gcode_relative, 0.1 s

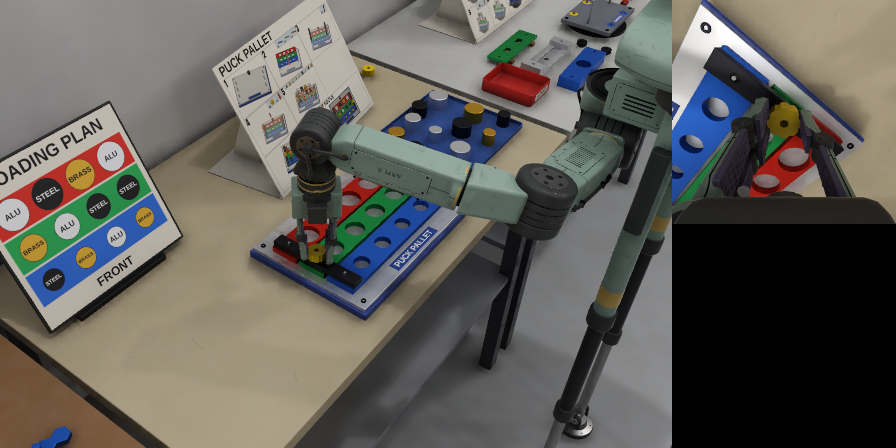R 545 498 71, 0 0 -100, 76 65 0, 30. Base. Camera -58 1260 985, 45 -61 -66, -80 -60 1

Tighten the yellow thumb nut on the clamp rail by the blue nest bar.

G91 G1 X0.0 Y0.0 Z0.0 A0.1 B-0.2 C-12.0 S20.7
